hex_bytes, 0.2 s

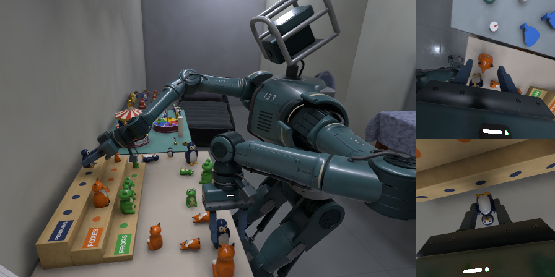R -407 420 807, -83 54 -14, 16 0 -99, 38. L 57 432 472, 4 98 -20, -98 0 -18, 56. Base. Camera 558, 1 38 93, 100 -3 0

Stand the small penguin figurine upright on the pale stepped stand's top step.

84B7FF840800800800BDD7CE8038CD8008008007DE800800800
